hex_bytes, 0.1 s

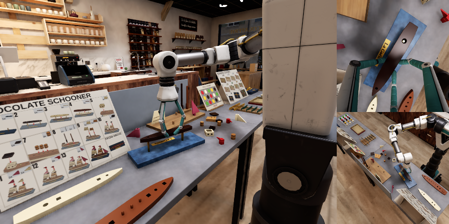R -6 301 666, 1 100 1, 53 0 -85, 40, tips 0 -31 199, 19 15 198, -19 16 198. Base. Camera 386, -1 30 95, 100 3 0

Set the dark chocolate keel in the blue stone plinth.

7F47FF816800800800DB4800800800800800800800800800800800800
